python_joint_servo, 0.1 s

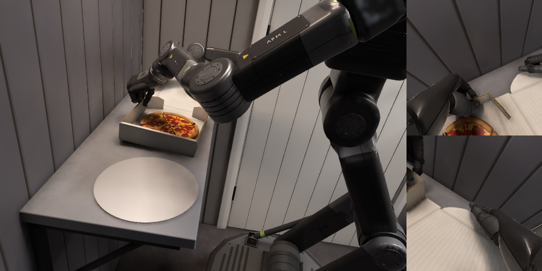R joints 26 16 -11 66 44 -50 -19, 582 -212 801, 8 24 -97, 95 27 14, 0, tips 65 96 80, 23 80 105, 5 84 111, -13 78 106, -32 69 91. L joints 48 14 -68 77 16 -61 81, 556 -12 855, 7 -30 -95, -98 -18 -1, 0, tips 15 -40 124, 16 -53 125, 7 -45 63, -10 -42 56, -22 -42 51. Torso joints 385. Base. Camera 161 826 1248, 19 -86 -47, -96 -27 12
right.servo_j([0.460, 0.280, -0.190, 1.151, 0.767, -0.865, -0.332])
right.gripper.move(0.000)
right.move_thumb(0.065, 0.096, 0.080)
right.move_index(0.023, 0.080, 0.105)
right.move_middle(0.005, 0.084, 0.111)
right.move_ring(-0.013, 0.078, 0.106)
right.move_little(-0.032, 0.069, 0.091)
left.servo_j([0.832, 0.242, -1.185, 1.352, 0.287, -1.065, 1.408])
left.gripper.move(0.000)
left.move_thumb(0.015, -0.040, 0.124)
left.move_index(0.016, -0.053, 0.125)
left.move_middle(0.007, -0.045, 0.063)
left.move_ring(-0.010, -0.042, 0.056)
left.move_little(-0.022, -0.042, 0.051)
torso.move(0.385)
base.move(0.000, 0.000, 0.000)

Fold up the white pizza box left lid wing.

right.servo_j([0.461, 0.280, -0.190, 1.152, 0.767, -0.866, -0.331])
right.move_thumb(0.064, 0.096, 0.079)
right.move_index(0.023, 0.081, 0.105)
right.move_little(-0.032, 0.069, 0.092)
left.servo_j([0.821, 0.234, -1.187, 1.324, 0.275, -1.039, 1.408])
left.move_thumb(0.015, -0.043, 0.123)
left.move_index(0.016, -0.050, 0.124)
left.move_ring(-0.010, -0.043, 0.056)
